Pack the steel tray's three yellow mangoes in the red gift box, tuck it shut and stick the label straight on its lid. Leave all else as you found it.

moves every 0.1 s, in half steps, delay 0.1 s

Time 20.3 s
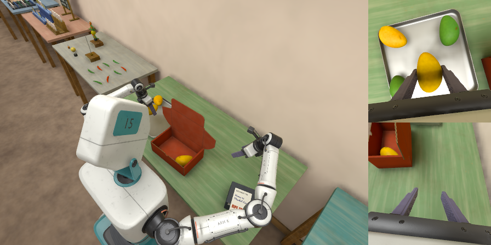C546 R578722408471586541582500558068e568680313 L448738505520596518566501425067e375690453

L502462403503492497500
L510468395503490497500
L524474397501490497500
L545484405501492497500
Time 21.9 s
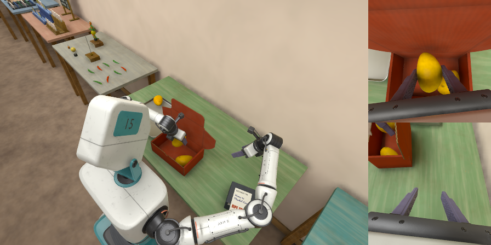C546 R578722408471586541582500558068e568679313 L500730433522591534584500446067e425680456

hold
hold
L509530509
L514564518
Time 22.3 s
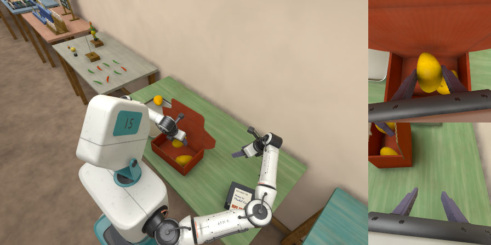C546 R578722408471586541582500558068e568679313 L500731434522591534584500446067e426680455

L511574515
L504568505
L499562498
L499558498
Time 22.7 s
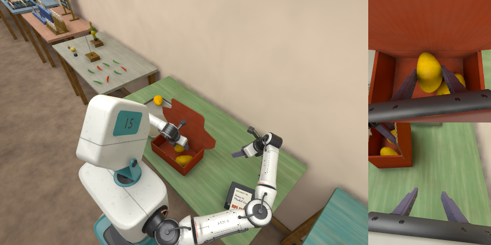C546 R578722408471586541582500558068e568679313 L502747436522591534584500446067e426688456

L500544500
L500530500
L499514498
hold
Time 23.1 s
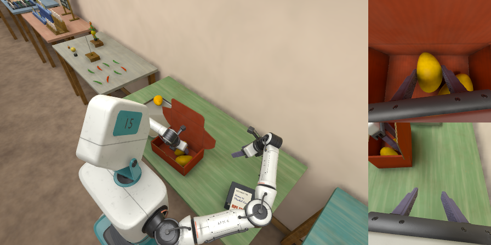C546 R578722408471586541582500558068e568679313 L502756436522591534584500446067e425693456

hold
hold
L500502500500500500514
hold
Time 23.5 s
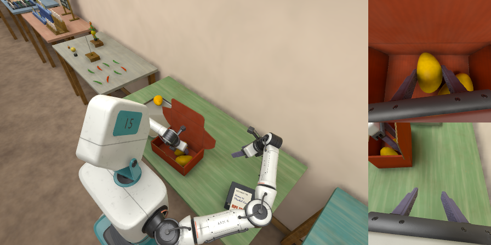C546 R578722408471586541582500558068e568679313 L502756436522591534584500446067e425693456

hold
hold
hold
hold
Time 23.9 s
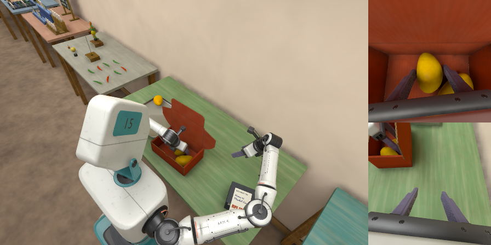C546 R578722408471586541582500558068e568679313 L502756436522591534584500446081e425693456

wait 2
L500462500
L500426500
Re500502500 L500412500e503450501
L498416501
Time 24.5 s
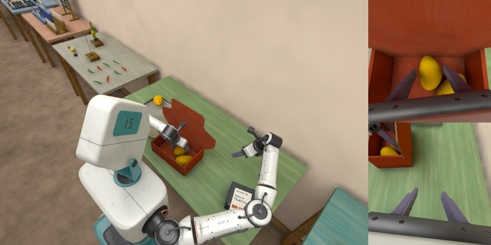C546 R578722408471586541582500558068e568679313 L502746436522591534584500446081e425690456

L494422505
L482432513
L454454529500494500500
L426478546500488500500
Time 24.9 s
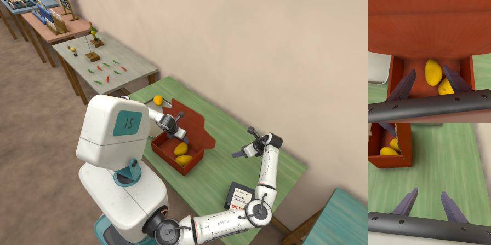C546 R578722408471586541582500558068e568680313 L499729438522591534584500446081e423681456

L408492559501486502500
L402498564501486502500
L399502563501486502500
L399500563501486502500
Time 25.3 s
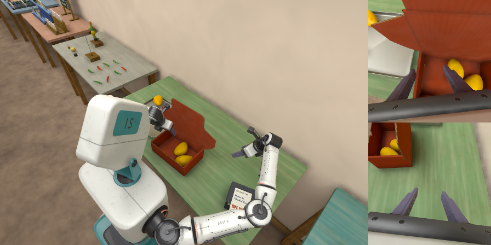C546 R578722408471586541582500558068e568680313 L478728451518591537589500455081e403681458

L401500562500486500500e386502475
L401500562500486500500
L399500563503486501500
L402500566503486501500
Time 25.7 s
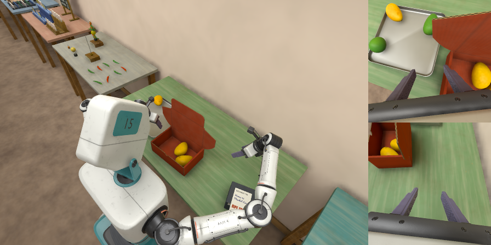C546 R578722408471586541582500558068e568680313 L453728467514591539594500466081e371684450

L420502571503486501500
L441504579501486502500
L476508594503486501500
L506510607504486500500
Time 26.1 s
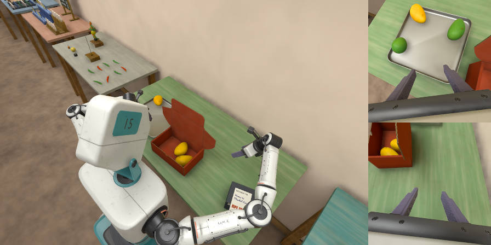C546 R578722408471586541582500558068e568680313 L440728482510591541597500475081e361685445

L521514611503486501500
L527514613503486501500
L529512614504486498500e561496529
L529512614505486498500
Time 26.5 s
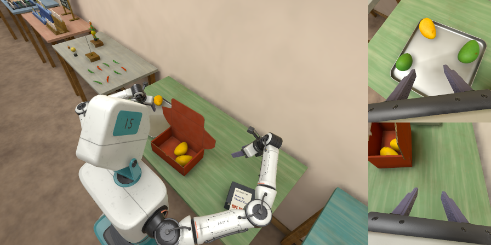C546 R578722408471586541582500558068e568680313 L444731507505590543599501485081e370686450

L530510616506488499500
L531514613506488499500
L531512607505488498500
L528510601504488498500
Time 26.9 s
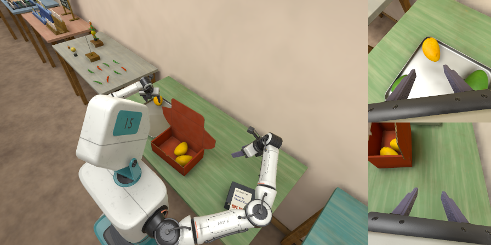C546 R578722408471587541582500558068e568680313 L450735535501589545600500496081e392686457

L520506570504492500500
L512502527
hold
hold
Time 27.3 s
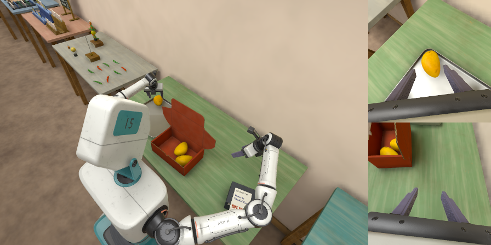C546 R578722408471586541582500558068e568680313 L453736544500589546600501500081e402686459

hold
hold
L504536518
L506570537500502500500
L505576540
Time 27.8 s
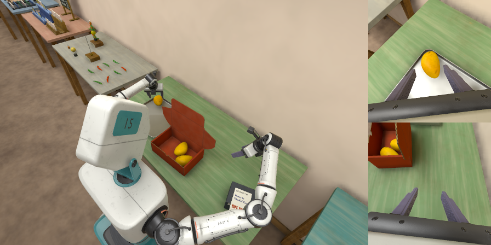C546 R578722408471586541582500558068e568680313 L453738545500588547600500500081e403687459

L501562532
L500546524
L502536519
L500520511
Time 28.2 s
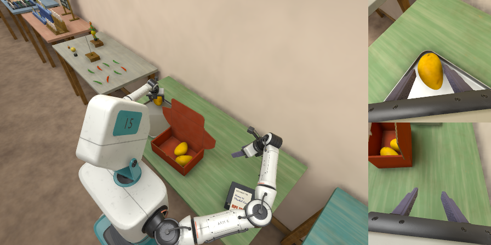C546 R578722408471586541582500558068e568680313 L453753553500589546600500499081e413692458

L502506504
hold
hold
L500500500500500500495
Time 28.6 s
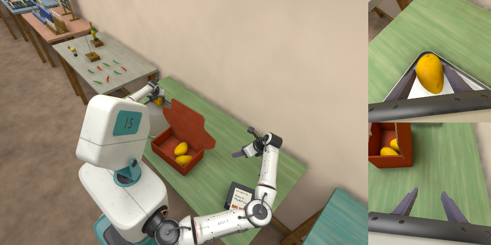C546 R578722408471586541582500558068e568680313 L453755554500588547600500499081e416693458

hold
hold
L500498500500500500495
hold
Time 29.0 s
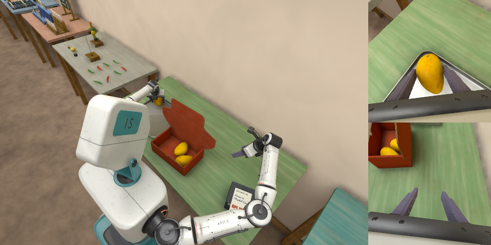C546 R578722408471586541582500558068e568680313 L453755554500588547600500499072e415693458

L498500501500500500495
hold
L500500500
L500494500
L500464496500500500495
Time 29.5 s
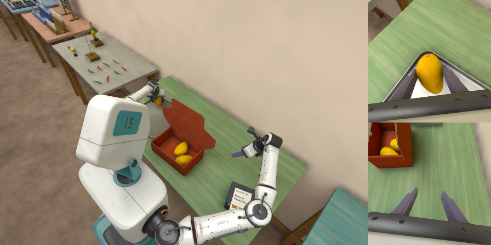C546 R578722408471586541582500558068e568680313 L453755554500588547600500499070e415693458

L501430488
L499420474
L498428461500506500505
L495448436494522505500
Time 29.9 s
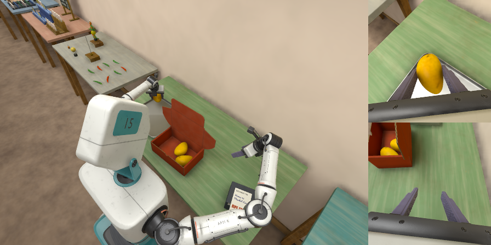C546 R578722408471586541582500558068e568680313 L453743551500588547600500499069e410689458

L493466407488536512500
L491476388487542515500
L492482379486544513500
L492484374484546514500e434488484
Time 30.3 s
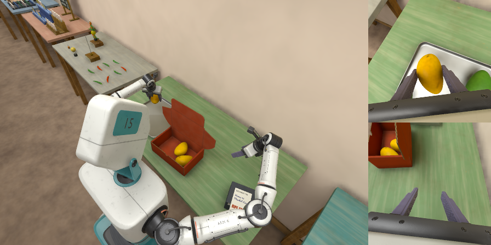C546 R578722408471586541582500558068e568680313 L452734529504591540596508472068e388686457

L491484373484546514500
L491484373485546511500
L492484374486546508500
L495484377488548508500
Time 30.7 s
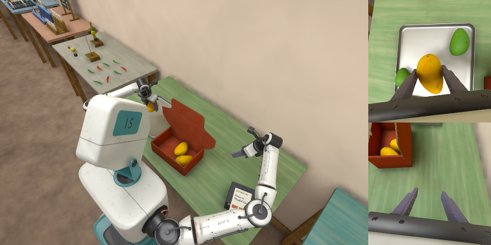C546 R578722408471586541582500558068e568680313 L450731505507595531582512443068e378684454

L502486378488548508500
L522490383488548508500
L543494391489548505500
L565498396489548500500
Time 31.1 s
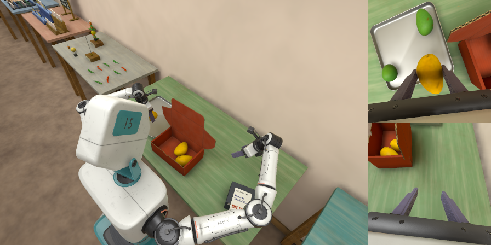C546 R578722408471586541582500558068e568680313 L451728479511597520556511418068e373684451

L578502399491548500500e553492520
L583504401491548500500e564490521
L583502401491548500500e573490520
L581502402491548500500
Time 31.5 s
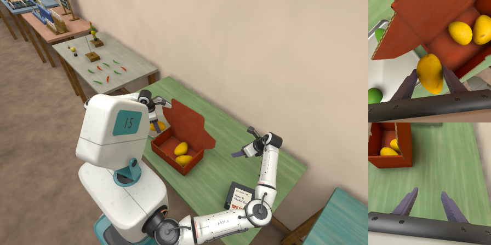C546 R578722408471586541582500558068e568679313 L467729457515598509522506403068e384682456

L574502410492544497500
L543500445495528498500
L514498483
hold
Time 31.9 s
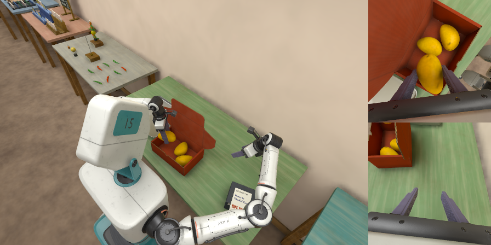C546 R578722408471586541582500558068e568679313 L481729438517599499491501400068e400682458

hold
L492532501
L486566502
L488574503
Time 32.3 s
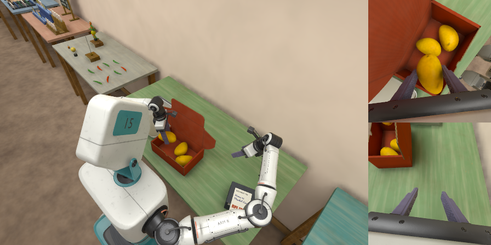C546 R578722408471586541582500558068e568680313 L480734439517599499491500400068e397685458

L496568502
L500562500
L500556500
L498544501
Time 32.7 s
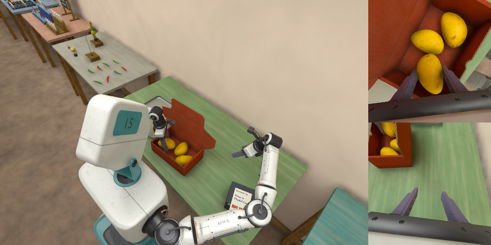C546 R578722408471586541582500558068e568679313 L479748439517599499491500400068e395690458

L497530499
L499512498
hold
hold
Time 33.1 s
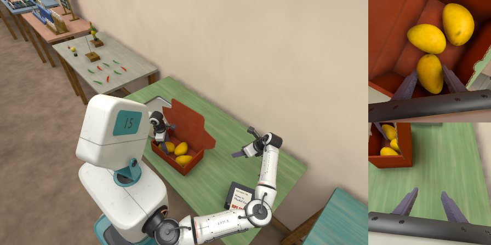C546 R578722408471586541582500558068e568679313 L479755439517598499491500400069e395693458

L500502500500500500514
hold
hold
hold
hold
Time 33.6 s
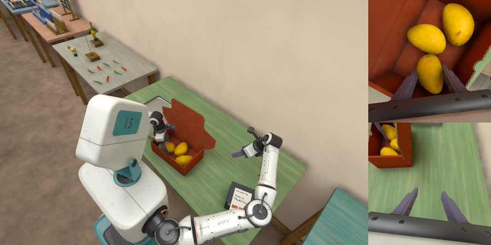C546 R578722408471586541582500558068e568680313 L479755439518598499492500400082e394693458

hold
hold
hold
hold
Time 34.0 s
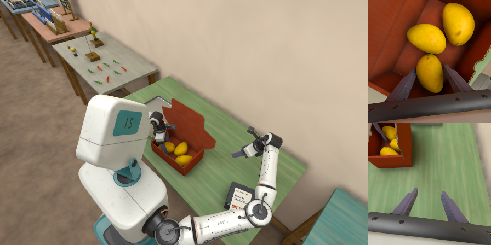C546 R578722408471586541582500558068e568679313 L479755439517598499492500400082e395693458

hold
hold
hold
hold
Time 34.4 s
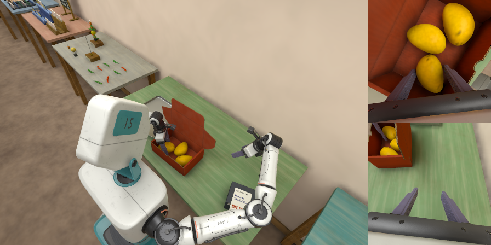C546 R578722408471586541582500558068e568679313 L479755439517598499492500400082e395693458

L500466500e503482501
L500432500e505468502
L500422500e508466503
L500424500
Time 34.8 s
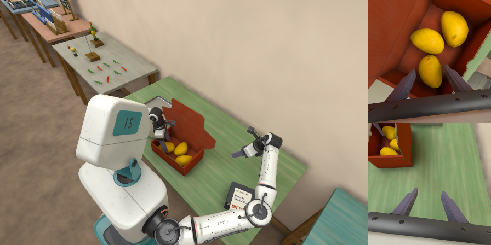C546 R578722408471586541582500558068e568679313 L479743439518598499492501400082e395688458

L500424500
L496426500497502499500
L485440500493516484500
L470456501490532467500
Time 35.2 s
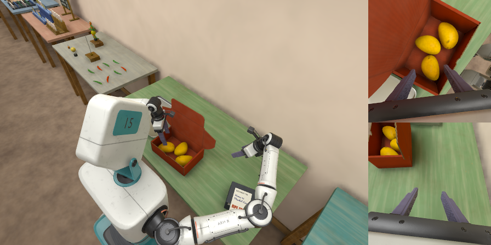C546 R578722408471586541582500558068e568679313 L479729439520598497489499401082e396683458

L457466497487540457500
L459470497488540455500
L477480497495526469500
L494492501
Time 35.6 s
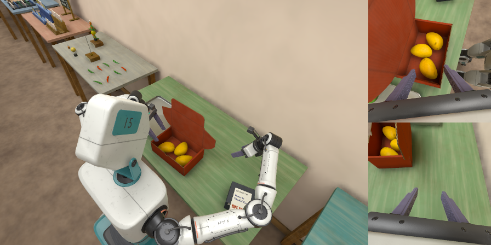C546 R578722408471586541582500558068e568679313 L470722439546587481462500407082e370686450

hold
hold
B498500500
B490500498
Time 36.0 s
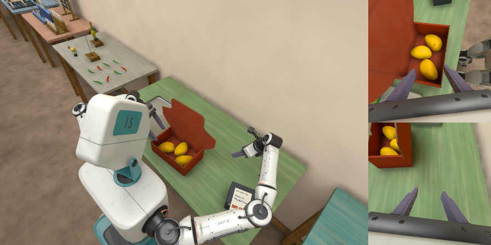C546 R578722408471586541582500558068e568679313 L470721438547586480460500408082e367687449

B476500494
B461500491
L496498495 B451501489
B450501488
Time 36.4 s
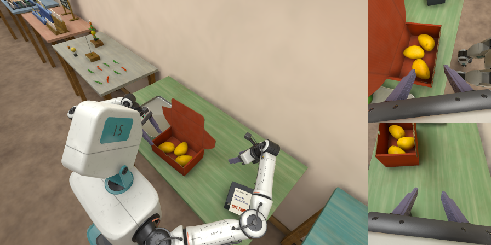C546 R569722393472586542583500556068e557679299 L462721426546586479458500409082e359687439

B457500490
B470500493
B486500496
hold
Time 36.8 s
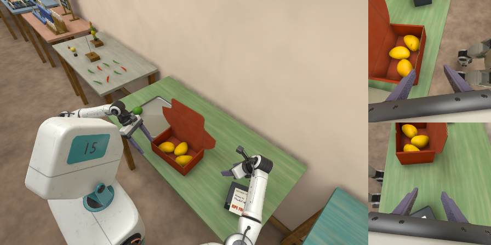C546 R560721380474586543584499554068e546679285 L454721415546586478456501410082e352687431

hold
hold
hold
hold
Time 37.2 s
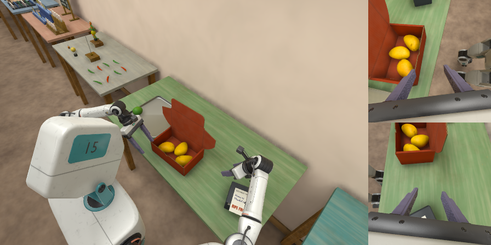C546 R561722381473586543584500554068e547679286 L455721416546586478456500410082e352687431

hold
R493500517500498500500 L500500545500502500500
R483500533 L501500589
R479500542500496500500 L501502607500504500500
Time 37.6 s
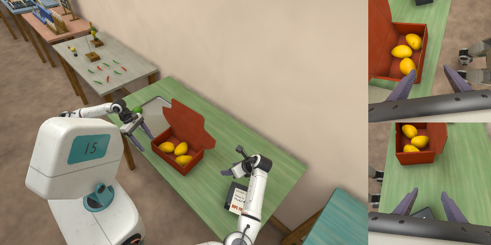C546 R559722384473586542584500555068e546679289 L455721426545586477455500411082e353687432

R481500541500496500500 L500502606500504500500
R484500539 L502500605500502500500
R483500538500498500500 L502500605502502499500
R482498539500496500500 L500500606503504501500
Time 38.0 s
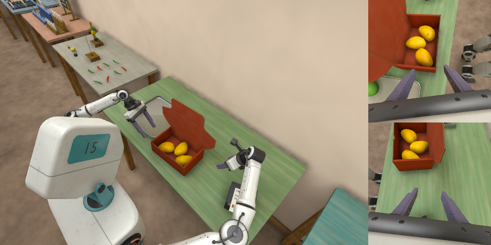C546 R556722392472586542583500556068e545679296 L455721446545586475453499412082e358688434

R481498541500496500500 L502500605
R482500540500496500500 L512500602502502499500
R483500538 L522500596502502499500
R485500532502498499500 L534500579503502501500
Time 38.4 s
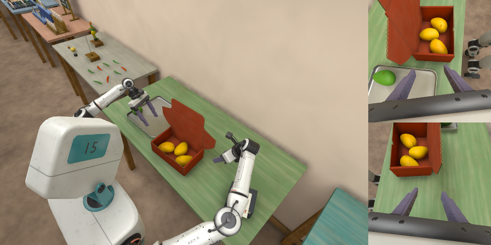C546 R551722401470587540581500559068e541678306 L456721469545586474450499413082e371688438

R488500529503498501500 L543500561503502501500
R489500523501498502500 L542500551
R492500515500498500500 L527500531503500501500
hold
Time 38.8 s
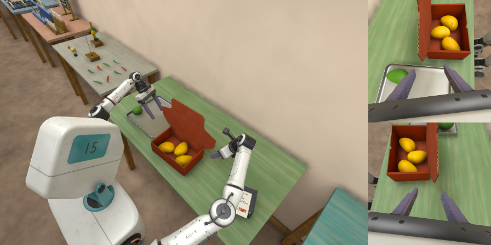C546 R549722407469586540580500560068e537678313 L464722482544586473449499414082e393683439

hold
L501500502
hold
R500500500
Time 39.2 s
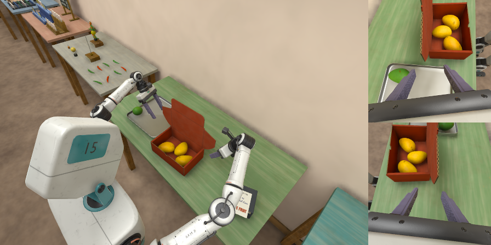C546 R549722407469586541580500560068e537678313 L465722482544586474449500414082e395682439

hold
hold
R483500515 L519500484
R465500533 L537500468
R457500540 L543500465
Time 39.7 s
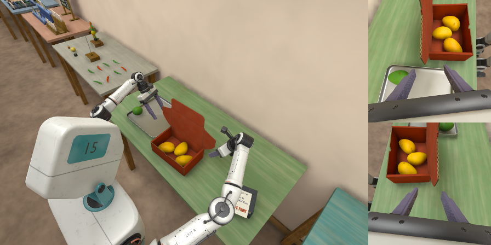C546 R546722409469586541580500560068e537678314 L468722480544586474449500414082e395683439

R463500537 L539498467
R478500523 L525498478
R492500506
L500500500
